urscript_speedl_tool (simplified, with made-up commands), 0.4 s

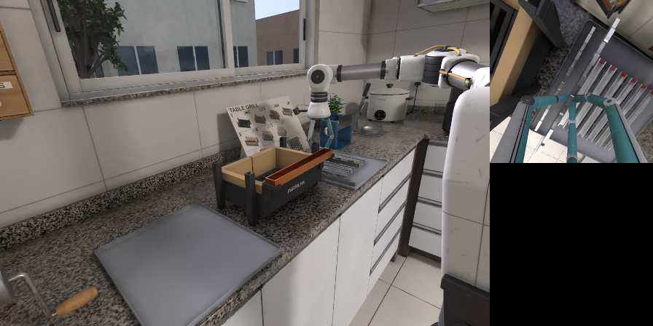R 260 338 942, 0 100 0, 71 0 70, 2, tips 0 -11 199, 4 5 198, -4 5 198. Base. Camera 421, -2 35 94, 100 7 0

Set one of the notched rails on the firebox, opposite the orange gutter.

speedl(in_tool([0.011, -0.035, -0.182, 0.01, -0.01, 0.51]), a=5)
rq_move(227)
set_thumb([0.000, 0.000, 0.000])
set_index([0.000, 0.000, 0.000])
set_middle([0.000, 0.000, 0.000])
set_base([0.000, 0.000, 0.000])
